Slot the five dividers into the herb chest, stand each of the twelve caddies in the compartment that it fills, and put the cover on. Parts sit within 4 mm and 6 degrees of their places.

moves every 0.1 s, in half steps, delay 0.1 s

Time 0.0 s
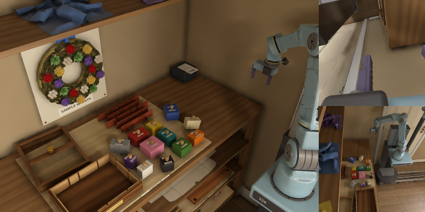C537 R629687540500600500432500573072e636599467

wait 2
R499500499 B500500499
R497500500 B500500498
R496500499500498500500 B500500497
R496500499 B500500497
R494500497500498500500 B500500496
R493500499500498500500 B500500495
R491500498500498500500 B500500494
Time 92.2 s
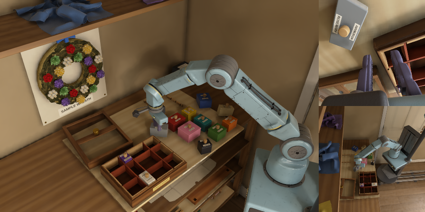C537 R499726514501600499549499413028e557632477

R511516569
R506522541
R501518517
R500508506
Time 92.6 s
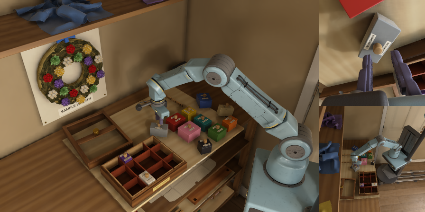C537 R501730525501600499548499412028e557636484

hold
hold
hold
R500512497
R501524496501500501500
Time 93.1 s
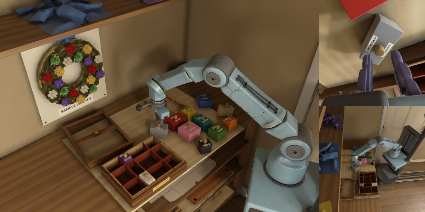C537 R501730525501600499548499412028e556636484

R503530494
R505526494
R504516496
hold
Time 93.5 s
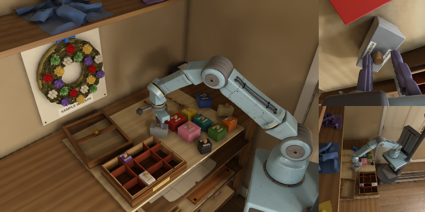C537 R501736524501600500548500412028e555638484

hold
hold
R500500500500500500472
hold
hold
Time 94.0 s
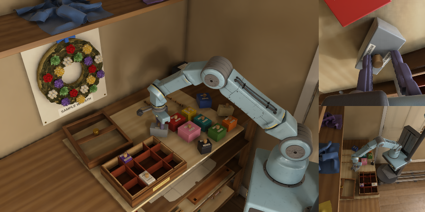C537 R502736524501600500548500412025e555638484

hold
hold
hold
R500492500
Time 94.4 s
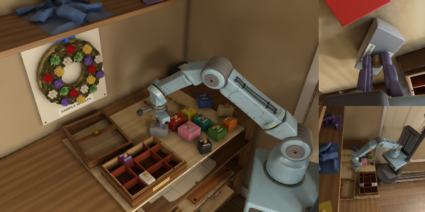C537 R502736524501600500548500412014e555638484

R500476500
R496452496500498500500
R492428488500494500500
R483420468500482500500
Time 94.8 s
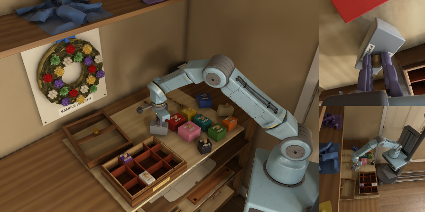C537 R501729523501600500549500413014e558633482

R469428445500466500500
R455454422500452497500
R445476402500442500500
R439494391500436500500
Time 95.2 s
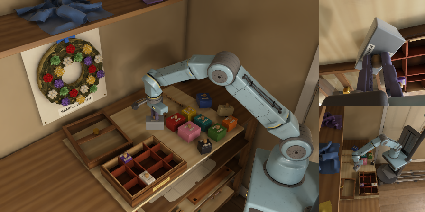C537 R495716512501600500568499426014e559630476

R439500391500436500500
R442506403500440500500
R453510418500448500500
R467518441500464500500
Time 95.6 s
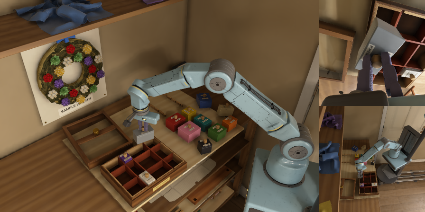C537 R481716488501600500595499470014e553635467

R481526467499480501500
R492524488
R497510497500498500500
hold
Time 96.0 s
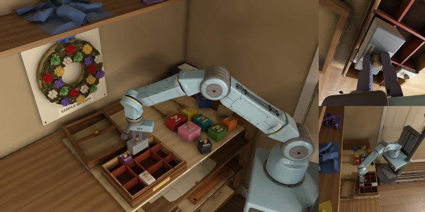C537 R477721481501600500598499483014e550638466

hold
hold
hold
R501510501
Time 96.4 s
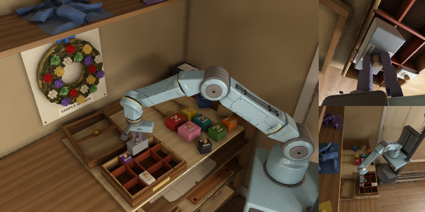C537 R477721481501600500599499483014e550638465

R502520504
R502528504
R501532501e493512510
R500540500
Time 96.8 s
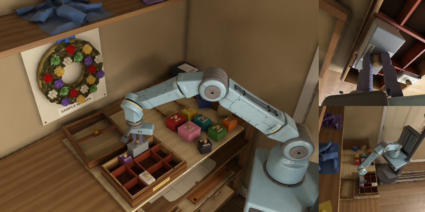C537 R477726481501600500599499483014e549640467

R500544500
R499538499
R499524499
R500512500
